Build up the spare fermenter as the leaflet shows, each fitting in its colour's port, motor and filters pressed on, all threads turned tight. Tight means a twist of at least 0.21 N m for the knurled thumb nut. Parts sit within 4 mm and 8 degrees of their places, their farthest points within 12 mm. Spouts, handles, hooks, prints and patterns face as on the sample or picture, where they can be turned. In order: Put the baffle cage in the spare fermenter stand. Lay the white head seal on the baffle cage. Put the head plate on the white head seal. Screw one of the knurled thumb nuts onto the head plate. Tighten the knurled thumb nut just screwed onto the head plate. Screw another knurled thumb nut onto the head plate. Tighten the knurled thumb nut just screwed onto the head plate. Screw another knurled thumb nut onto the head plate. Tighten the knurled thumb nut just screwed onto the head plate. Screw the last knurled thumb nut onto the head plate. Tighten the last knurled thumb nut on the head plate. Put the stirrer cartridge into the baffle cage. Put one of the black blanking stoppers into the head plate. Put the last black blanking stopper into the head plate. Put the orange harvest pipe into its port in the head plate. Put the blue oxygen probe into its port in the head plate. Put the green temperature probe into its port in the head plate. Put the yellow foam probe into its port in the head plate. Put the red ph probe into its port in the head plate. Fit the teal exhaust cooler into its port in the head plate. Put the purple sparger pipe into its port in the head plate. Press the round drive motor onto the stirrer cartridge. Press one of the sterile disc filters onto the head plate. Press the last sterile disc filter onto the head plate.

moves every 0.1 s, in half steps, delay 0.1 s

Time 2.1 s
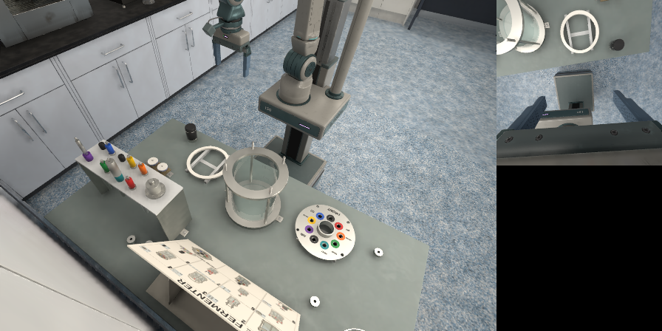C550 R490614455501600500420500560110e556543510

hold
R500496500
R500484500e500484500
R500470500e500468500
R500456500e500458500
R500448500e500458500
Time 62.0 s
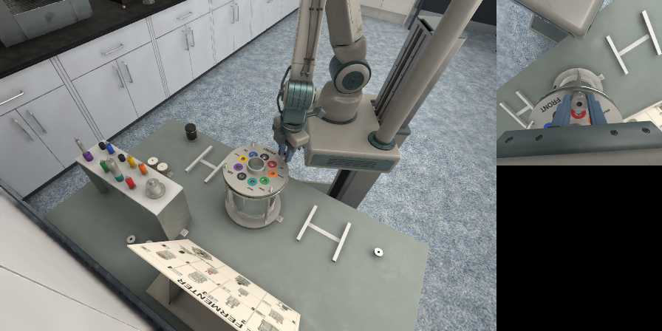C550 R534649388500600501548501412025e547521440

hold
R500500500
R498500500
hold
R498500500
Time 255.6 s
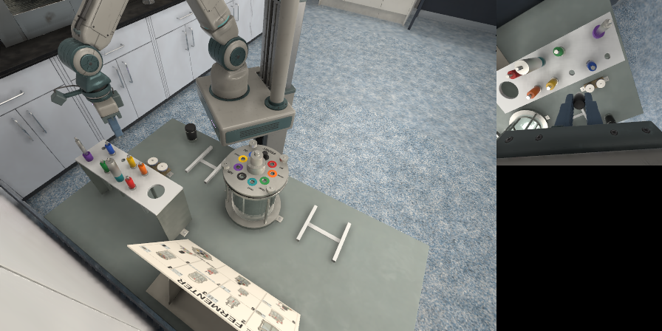C550 R410634394500600501439500580018e453523449

R612504472
R612506472
R612506472
R612506472
R612504470
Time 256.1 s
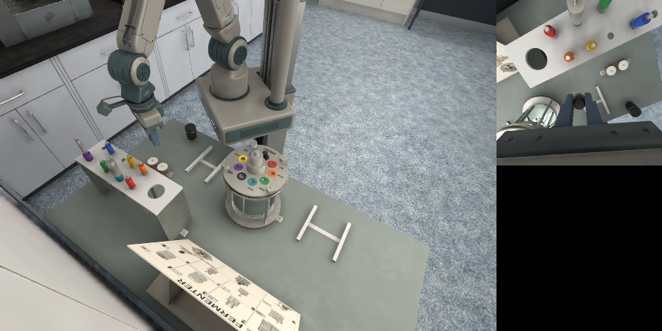C550 R439635387500600501440499580018e465519448

R612504470
R612504472500502498500
R612506472
R612506472
R612504470
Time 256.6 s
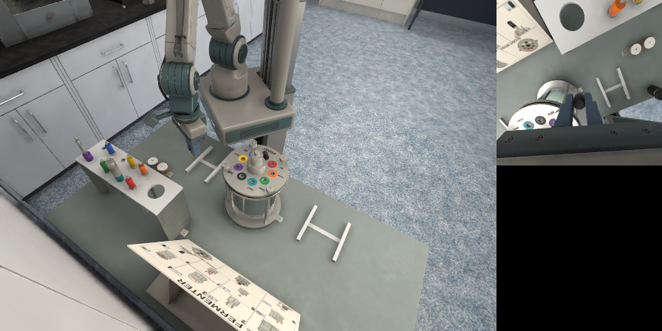C550 R468636379500600501441499581018e473519444

R612506472
R607514473500502500500
R597524474
R564538485
R529544493
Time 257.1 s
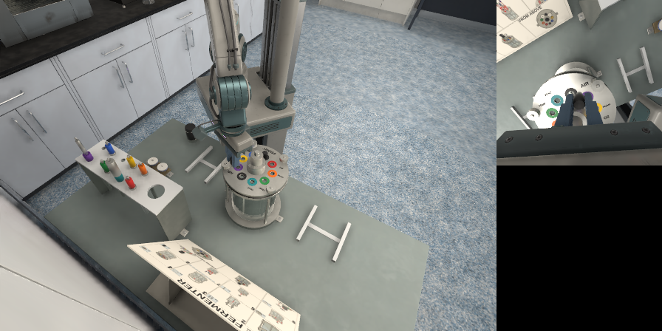C550 R496640372499600501442498581018e481522435

R506532499
hold
hold
R498498502
hold
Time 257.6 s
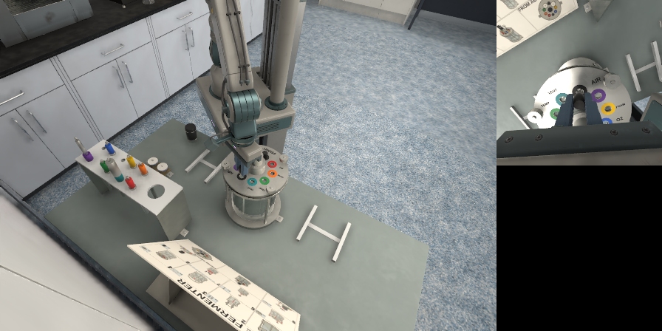C550 R500646371499600501442499581018e482525430

hold
R500502500
R500506500
R498510502
R498512502
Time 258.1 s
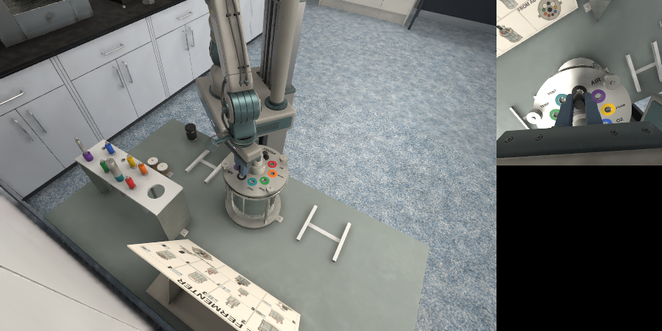C550 R499647371499600501442499581018e482525429

R500510502
R500510500
R500510500
R500512500
R500512500
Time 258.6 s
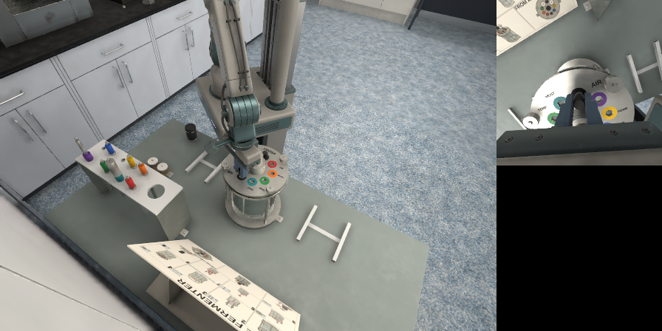C550 R499649371500600501442499581018e482526428

R498514500
R498516500
R498516500
R498516500
R498516500
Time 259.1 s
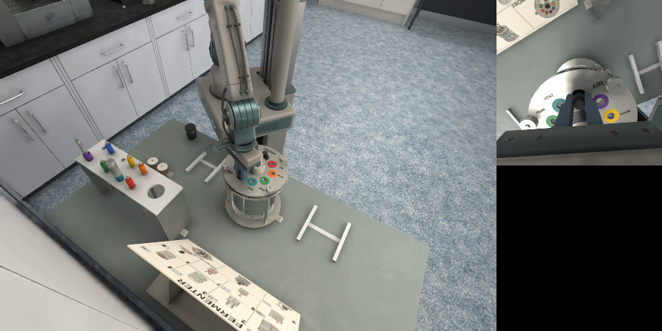C550 R499652371500600501442499581018e482527426

R498514500
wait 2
R498506500
R498502500500500500510
R498502500500500500507
hold
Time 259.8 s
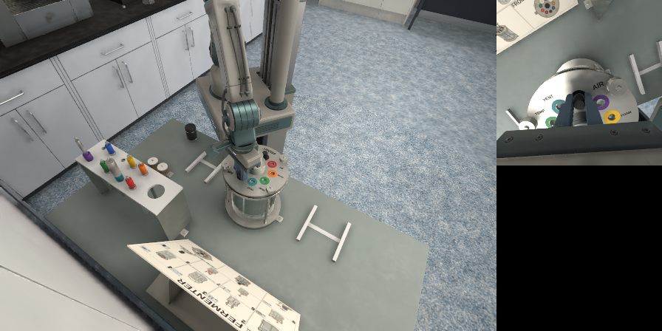C550 R499653371500600501442499581019e482528425

hold
R500494502
R500470502
R500442502
R498412500
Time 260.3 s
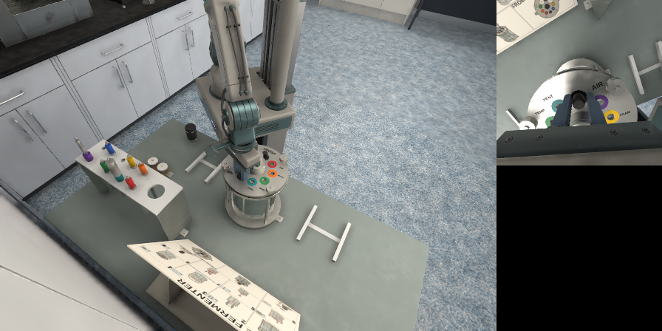C550 R499651371500600501442499581025e482527427

R488400501500500500507
R456416501500498500500
R419444505
R395470505
R387486504
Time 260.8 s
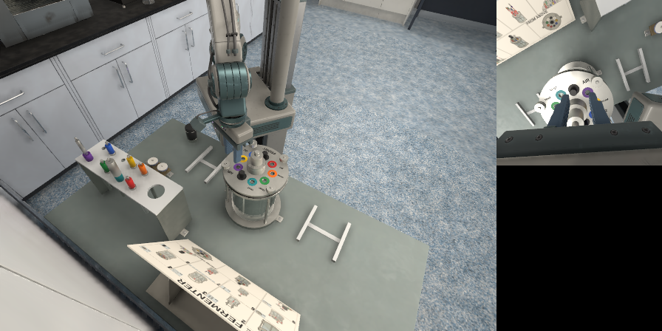C550 R491630372500600501441499581032e480520441

R385492506
R385494506500498500500
R385494508
R385494506
R383492505
